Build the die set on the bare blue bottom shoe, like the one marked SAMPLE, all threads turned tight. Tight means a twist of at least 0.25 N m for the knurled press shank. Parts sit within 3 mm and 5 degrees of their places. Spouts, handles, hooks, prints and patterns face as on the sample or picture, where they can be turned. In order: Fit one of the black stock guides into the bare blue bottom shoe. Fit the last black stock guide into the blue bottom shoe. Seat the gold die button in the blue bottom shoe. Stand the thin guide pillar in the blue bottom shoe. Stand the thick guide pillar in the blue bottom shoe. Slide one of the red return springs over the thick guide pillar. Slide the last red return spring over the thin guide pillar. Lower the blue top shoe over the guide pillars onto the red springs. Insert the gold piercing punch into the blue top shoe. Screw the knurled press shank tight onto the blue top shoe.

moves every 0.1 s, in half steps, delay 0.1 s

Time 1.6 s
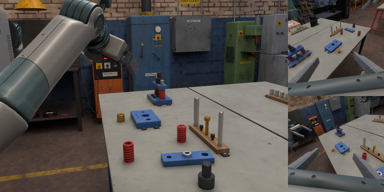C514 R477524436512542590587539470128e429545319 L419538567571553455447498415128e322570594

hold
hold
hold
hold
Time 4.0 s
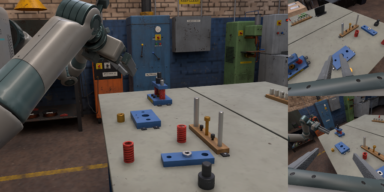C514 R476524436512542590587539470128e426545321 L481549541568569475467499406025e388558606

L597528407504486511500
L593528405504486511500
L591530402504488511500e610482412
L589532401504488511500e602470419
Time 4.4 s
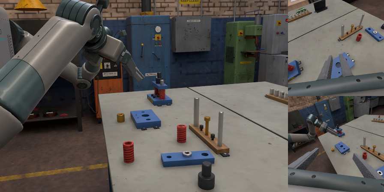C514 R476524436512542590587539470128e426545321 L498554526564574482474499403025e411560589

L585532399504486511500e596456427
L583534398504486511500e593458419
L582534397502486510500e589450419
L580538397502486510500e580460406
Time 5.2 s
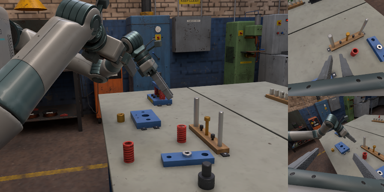C514 R476524436512542590587539470128e426545321 L527567491555583495490500401025e442547559

L589560441500488509500
L597568465499490506500
L597570483
L585562495499496502500
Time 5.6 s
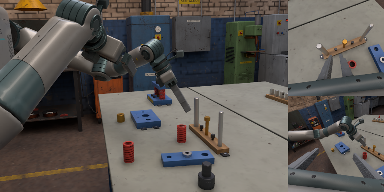C514 R476524436512542590587539470128e426545321 L543578482550587499496501400025e450541542

L563548500
L536526500
hold
hold
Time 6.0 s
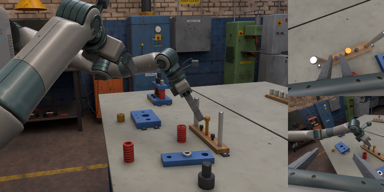C514 R477524436512542590587539470128e426545321 L554586481549587499498501400025e452539532

hold
hold
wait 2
L496496503
L496494503
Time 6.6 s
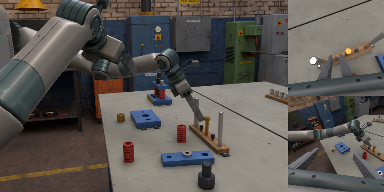C514 R476524436512542590587539470128e426545321 L554586481550587499498500400025e452539532

hold
hold
hold
L502508501
L508520502
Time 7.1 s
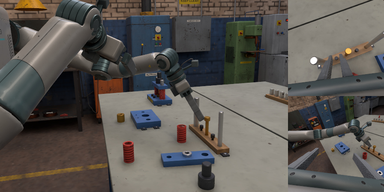C514 R476524436512542590587539470128e426545321 L554586481550587499498500400025e452539532

L510532503
L508536502
L504534500
L500528500
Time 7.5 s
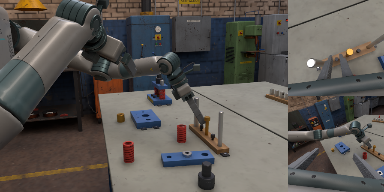C514 R476524436512542590587539470128e426545321 L556590482550587499498500400025e452539530

L497516501
hold
hold
hold
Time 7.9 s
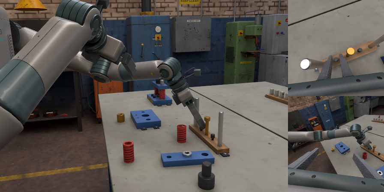C514 R476524436512542590587539470128e426545321 L556594481550587499498500400025e451541529

hold
R496498503500500500460 L497498501498500499474
R496498503500500500460
R496498503500500500460
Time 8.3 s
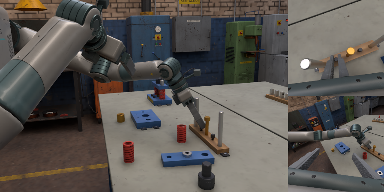C514 R476524436512542590587539470107e426545321 L556594481550587499498500400013e451541529

R497498501500500500460
R497498501500500500460
R497498501500500500473
hold
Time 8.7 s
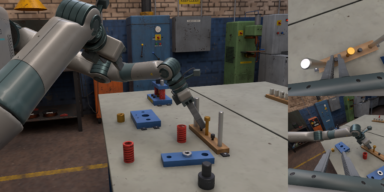C514 R476524436512542590587539470028e426545321 L556594482550587499498500400013e451541530

hold
L497488501
L497472501
L488454501
L470446501
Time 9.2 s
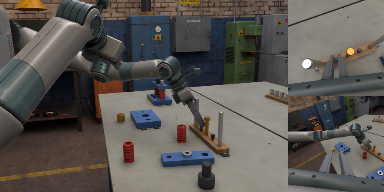C514 R476524436512542590587539470026e426545321 L556592481550587499498500400013e451541530

R507502504498502499500 L443448503500498500500
R525510508494504499500 L412452508
R553528515489508499500 L390458515e474536565
R579548521481514497500 L379466525501498503500
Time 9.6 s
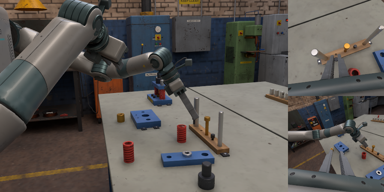C514 R479525436513544589587538468026e427545321 L546583482551586499498500400013e450541537

R599566524476518499500 L376472535499496502500e470526579
R608576524472522497500 L376478544e471508591
R612580526471522499500 L380480554501496503500e468500596
R610582525471524499500 L384484563e468486602
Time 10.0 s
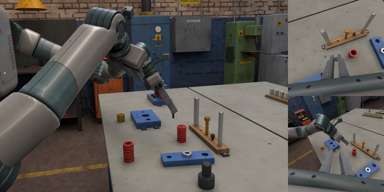C514 R496536440522555581583533455026e437545328 L526579487551586500500499400013e445547551

R610582525470524501500 L388488574501496503500e461488601
R608584524470524501500 L394492584e452494601
R608582526470524501500 L401496592499496502500
R608582526470524503500 L411500599
